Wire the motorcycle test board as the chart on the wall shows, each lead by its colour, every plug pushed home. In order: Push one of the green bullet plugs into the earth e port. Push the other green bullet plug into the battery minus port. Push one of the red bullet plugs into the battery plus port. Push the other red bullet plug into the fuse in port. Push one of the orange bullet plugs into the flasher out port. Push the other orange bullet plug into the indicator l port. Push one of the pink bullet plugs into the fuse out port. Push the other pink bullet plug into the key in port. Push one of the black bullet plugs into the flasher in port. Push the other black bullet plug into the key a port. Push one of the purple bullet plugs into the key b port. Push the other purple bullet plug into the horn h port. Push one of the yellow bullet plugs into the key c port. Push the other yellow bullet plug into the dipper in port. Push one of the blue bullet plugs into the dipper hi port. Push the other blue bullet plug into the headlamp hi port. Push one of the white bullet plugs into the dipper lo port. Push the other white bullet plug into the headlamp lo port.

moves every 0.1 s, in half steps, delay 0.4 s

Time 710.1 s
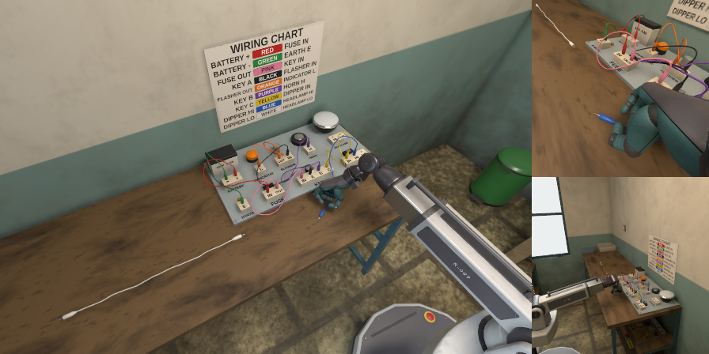C550 R552703388489590459416513552004t518531604i518564605m506536586r492531579l482532570e596659376

R503516500t500502500i500500502
R503514500t500505500i500498502
hold
Ri499498502
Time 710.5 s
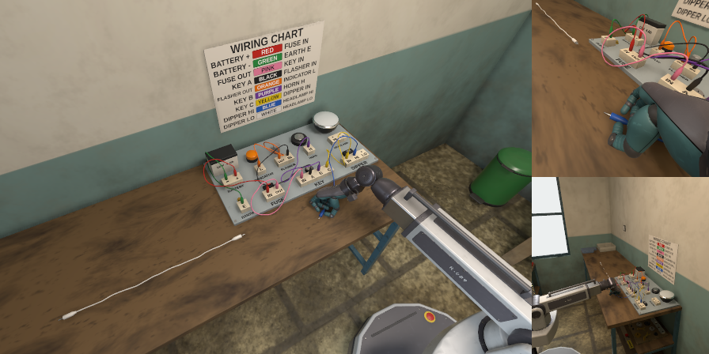C550 R548710383485591462416508553003t518531604i519563602m506536586r492531579l482532570e596666371

Ri500498502
Rt499503501i500498502
Rt499500500i500501502r500500499
Rt499502499i500500501m500499497r500499496l501499498
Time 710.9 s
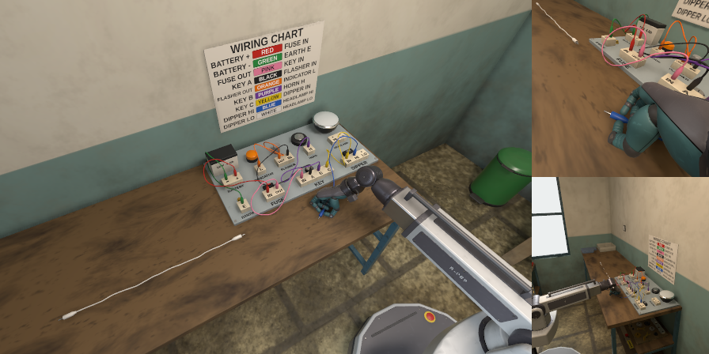C550 R549710383485591462416508553000t519534603i519560602m506536586r492531579l482532570e596666371

Rt499503499i500499500m500498496l502499496
Rt499504499i500498500m500498496r500499496
Rm500498496r500499496l502499496
Ri500497501m501498496r500499496l501499496
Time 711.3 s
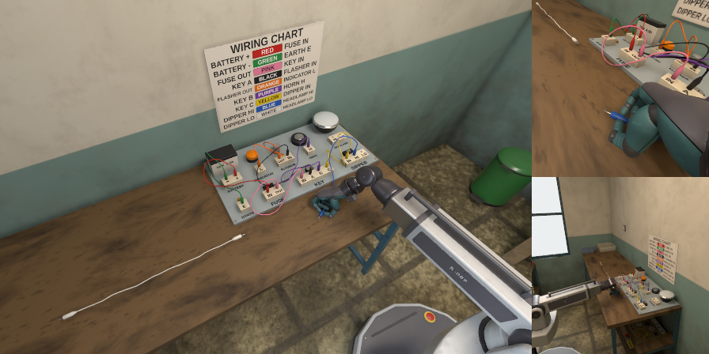C550 R549710383485591462416508553000t519535603i520558602m506536586r492531578l482532570e596666371

Rm501499496r500499496l501499496
Rt498503499i500496500m500499496r500499496l501499496
R500508500t499507497i501493498m500499496r500499496l501500497
R500506500i501492497m500499496r500499496
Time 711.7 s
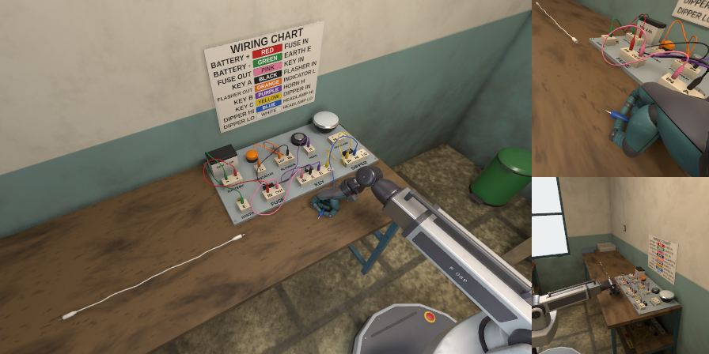C550 R549710383485591462416508553000t520537602i520558601m506534581r492530574l483531565e596666371

Rt499508496m500499496r500499496l500501498
R500504500m500499496r500499496
Rr500500496l500501498
R501502501m500500497
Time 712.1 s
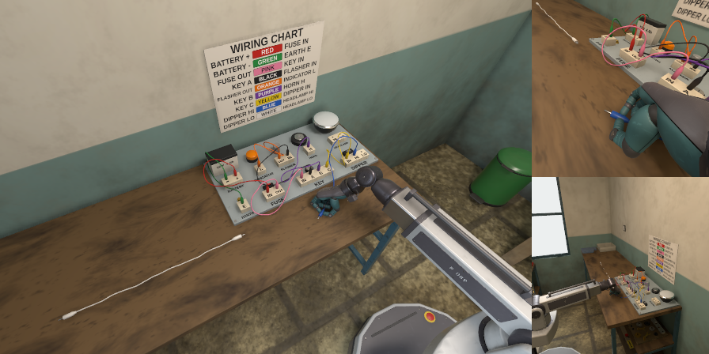C550 R549710383485591462416508553000t519537603i520558602m507533576r492529570l484530560e596666371

R501498501
R501492501m500501498r500500497
R501480501501500499500
R503466506507500496500t500504497i501495497
